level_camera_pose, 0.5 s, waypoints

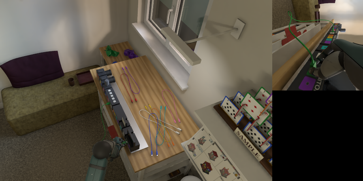R -37 1506 789, 61 72 33, -49 1 87, 6, tips 17 32 124, 15 61 126, 7 45 62. Base. Camera 2351, 3 75 66, 100 -4 0
R491877447561572533451501587006t500500500i500500500m500500500 B500500500

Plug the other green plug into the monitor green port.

R492877448561572533452501588000t500514496i502486496m500500501
